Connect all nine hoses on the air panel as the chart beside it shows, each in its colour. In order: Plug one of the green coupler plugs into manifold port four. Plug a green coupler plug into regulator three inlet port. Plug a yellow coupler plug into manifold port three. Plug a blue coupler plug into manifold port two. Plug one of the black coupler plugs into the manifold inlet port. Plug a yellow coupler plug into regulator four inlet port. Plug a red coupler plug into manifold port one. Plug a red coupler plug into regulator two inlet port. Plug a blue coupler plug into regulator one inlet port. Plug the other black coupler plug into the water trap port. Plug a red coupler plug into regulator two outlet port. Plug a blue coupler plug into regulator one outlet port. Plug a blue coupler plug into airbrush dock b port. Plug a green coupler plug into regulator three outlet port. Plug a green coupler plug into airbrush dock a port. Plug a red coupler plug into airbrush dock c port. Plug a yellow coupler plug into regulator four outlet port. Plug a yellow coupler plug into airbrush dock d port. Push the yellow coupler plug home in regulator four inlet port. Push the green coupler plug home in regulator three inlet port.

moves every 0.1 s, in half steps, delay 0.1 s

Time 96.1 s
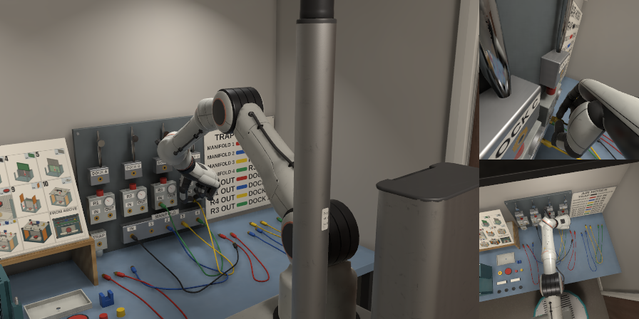C515 R460643651478593530580500560000t521550655i526575658m509564589r485561579l469559572e500544527

R488492508
R488492508
R487492509
hold
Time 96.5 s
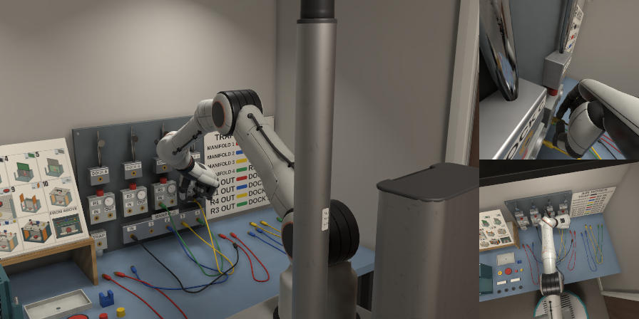C515 R459643652478593529580500561000t518550654i526575658m509564589r485561579l469559572e499545527

hold
hold
R491492500t505518492i505478483
hold
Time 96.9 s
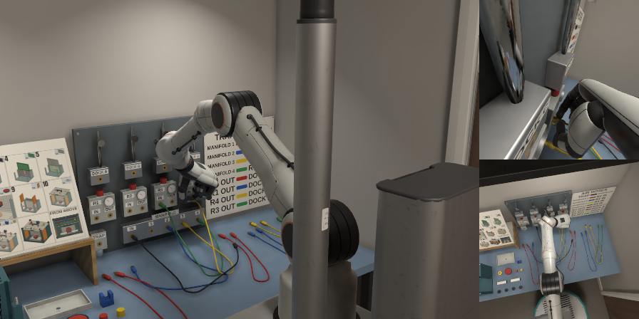C515 R458643653478593530580500561000t518550654i526575658m509564589r485561579l469559572e499545528

R494492499
R495492496
R498492495
R499494493
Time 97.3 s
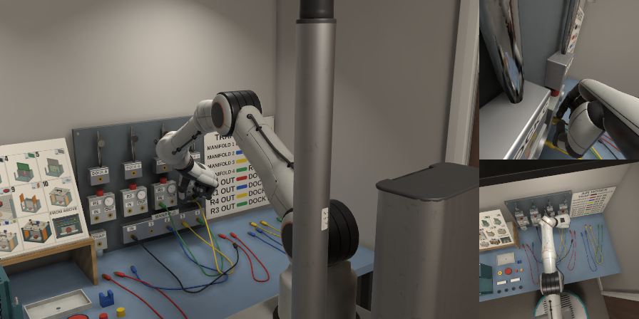C515 R458643653478593530580500560000t518550654i527575658m509564589r485561579l469559572e499545527

hold
hold
R501496498
hold
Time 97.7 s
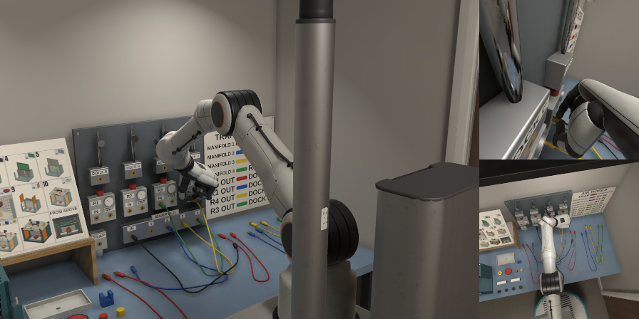C515 R459643653477593530580500560000t519550655i527575658m509564589r485561579l469559572e499545527

hold
Rt504517493i505477483
R501498498
hold
hold
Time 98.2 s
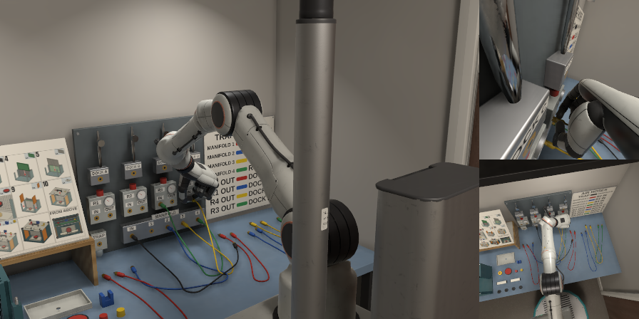C515 R459643653477593530580500561000t519550655i526575658m509564589r485561579l469559572e499545527

hold
R501498498500500500500t503512495i504483488
Rt501504499i501495497r501500500l499500500
Rt500499500i500501500
Rt500498500
Rt500498500i500502500
Rt500497500i500503500r499500500l501500500
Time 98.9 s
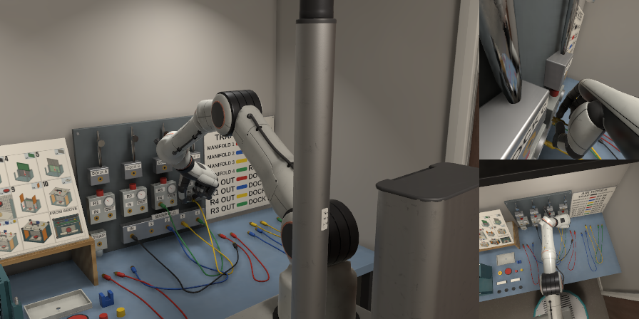C515 R458643653477593530580500561001t518548655i526576658m509564589r486561580l468559572e499545527

Rt502494501i499509500m500500503r499499502l501500502
Rt503491501i498513499m500499508l502496504
Rt504495500i499509499m500499508r500497508l501498504
Rt503500499m499500508r500498505l501498507
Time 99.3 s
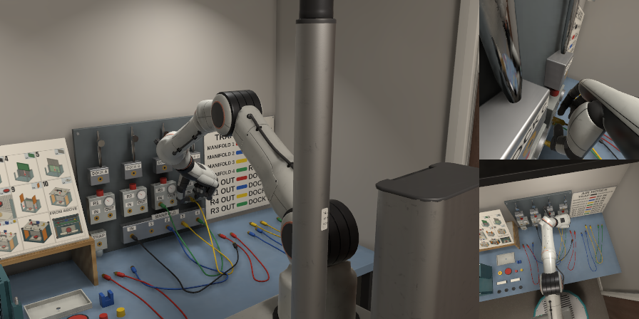C515 R458643653477593530579500561015t521540655i525589657m509563597r486559583l469557576e499545527

Rt503504499i500500499m499499507l501499506
Rm500498506r500500503l501500504
R502496495m500499504l501500502
R507490484t500501500r500500503l501500503
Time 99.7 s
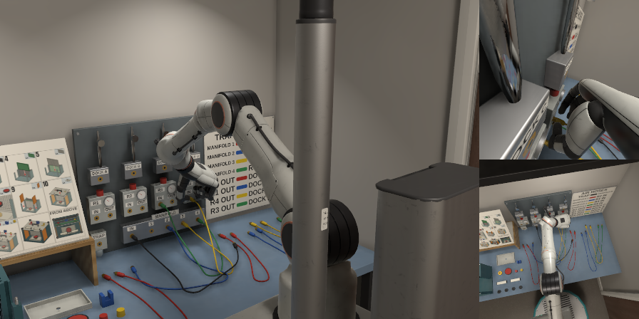C515 R459643653477593530580500561010t524543654i525589657m509561604r486558589l469556582e499545527

R513482471r500500503
R519476458r500500503
R518478445r500500503
R504480427m500500501r500499502
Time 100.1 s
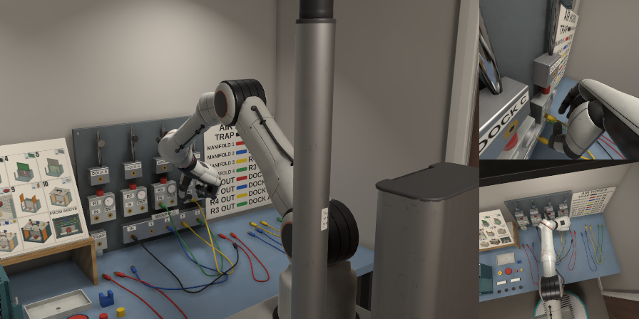C515 R462639644477592531579500561010t524544654i525589657m509562605r486558592l470556584e502535521

R485486412
R457496400498496499500
R440508394500490500500
R432518397501480503500
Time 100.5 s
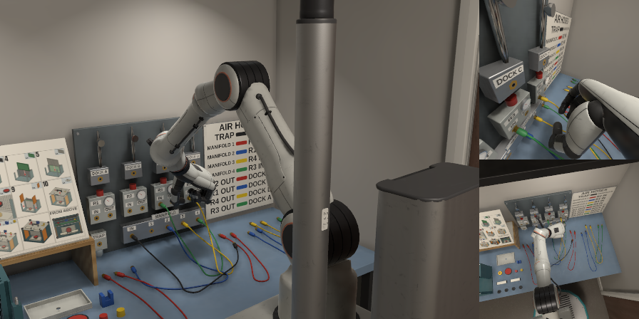C515 R453638624476592531577499563010t524544654i525589657m509561605r486557594l470556584e501526510

R428524397502466505500
R427528404506458507500
R427534408505454509500
R433534419502456510500
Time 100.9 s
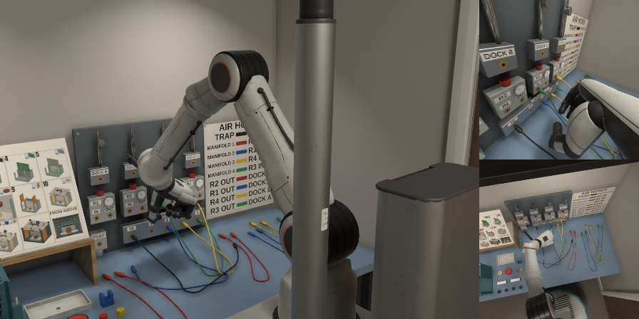C515 R438643605465590527559499581010t524544654i525589657m509561605r486557594l470556584e501522502

R440530429502460510500
R442534428502462510500
R439538426501464512500
R442542430500468509500
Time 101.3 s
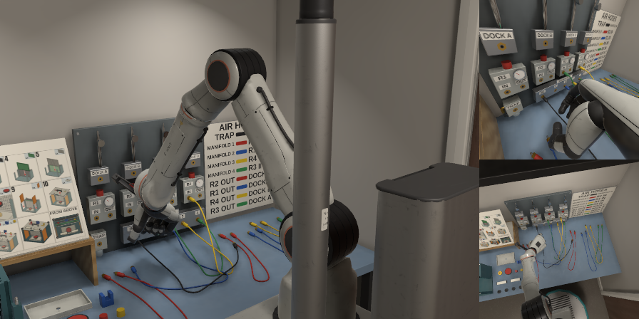C515 R421651587452586516530499595010t524544654i525589657m509561605r486557594l470556584e498521498

R445548436499476506500
R457552450499486506500
R473554468
R486550483
